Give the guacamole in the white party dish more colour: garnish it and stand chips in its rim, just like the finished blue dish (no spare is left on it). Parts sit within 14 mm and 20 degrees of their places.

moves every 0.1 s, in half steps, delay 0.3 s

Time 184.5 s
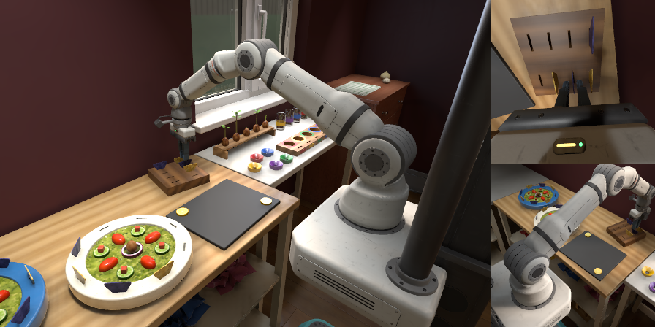C527 R445634520500600500436500577014e509534468

R500520500
R501512499
hold
R500502500
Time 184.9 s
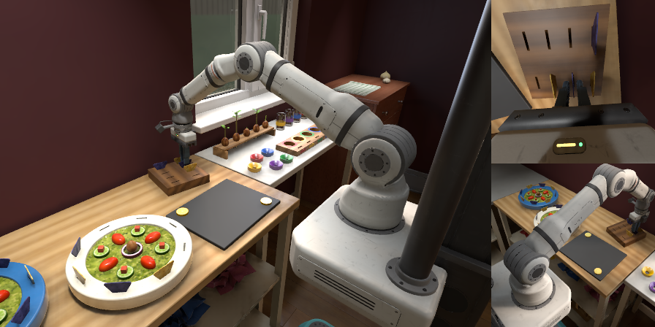C527 R445639520500600500435500576014e508536469

hold
hold
R500498500500500500492
hold
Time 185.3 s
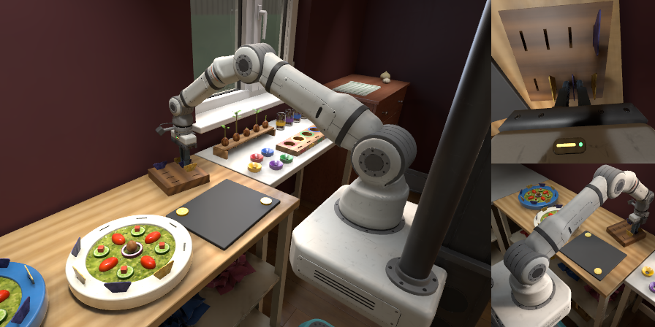C527 R445640520500600500435500576014e508537469

hold
hold
hold
hold
R500496500
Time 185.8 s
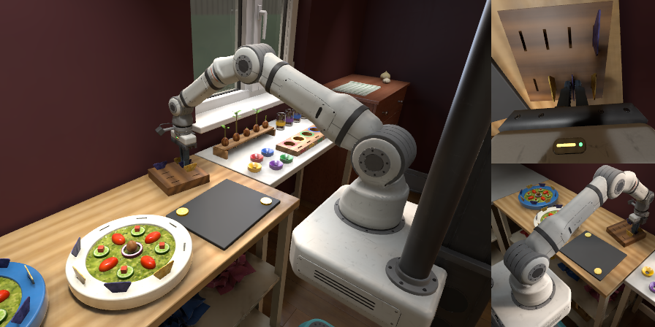C527 R445640520500600500435500576002e508537469

R500486500
R500474500
R501454499
R503438494500498500500
R505434469500492500500
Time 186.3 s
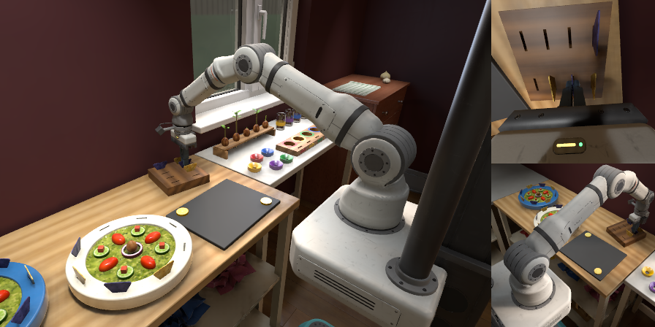C527 R445639520500600500435500576002e509535469

R510446438499484499500
R516466409499478499500
R520484396500474500500
R521494389500474500500
